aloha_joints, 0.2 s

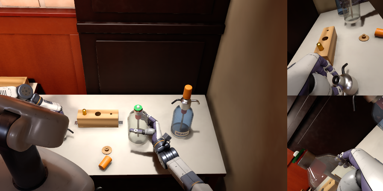R joints 54 39 -86 85 -127 -21 -81, 605 -15 908, 0 100 0, 100 0 0, 91, tips 13 -7 124, 21 102 125, 3 96 125, -13 97 122, -28 105 102. L joints 79 77 -106 96 128 -39 -39, 474 342 832, -20 -27 -94, -79 61 0, 9, tips 15 -31 124, 16 -66 125, 7 -45 63, -10 -43 56, -22 -42 51. Torso joints 676. Base. Camera -170 -382 1884, 66 30 -69, 44 -90 4
[1.384, 1.340, -1.852, 1.673, 2.233, -0.678, -0.678, 0.10, 0.015, -0.031, 0.124, 0.016, -0.066, 0.125, 0.007, -0.045, 0.063, -0.010, -0.043, 0.056, -0.022, -0.042, 0.051, 0.946, 0.682, -1.505, 1.479, -2.208, -0.364, -1.411, 0.94, 0.013, -0.007, 0.124, 0.021, 0.102, 0.125, 0.003, 0.096, 0.125, -0.013, 0.097, 0.122, -0.028, 0.105, 0.102, 0.676, 0.000, 0.000, 0.000]

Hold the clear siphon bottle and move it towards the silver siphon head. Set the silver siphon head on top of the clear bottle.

[1.387, 1.345, -1.851, 1.679, 2.230, -0.682, -0.673, 0.00, 0.016, -0.042, 0.121, 0.017, -0.055, 0.122, 0.007, -0.045, 0.063, -0.010, -0.044, 0.055, -0.021, -0.041, 0.051, 0.952, 0.613, -1.523, 1.492, -2.227, -0.344, -1.425, 0.79, 0.017, 0.019, 0.127, 0.020, 0.088, 0.128, 0.004, 0.086, 0.125, -0.013, 0.091, 0.122, -0.028, 0.103, 0.103, 0.676, 0.000, 0.000, 0.000]
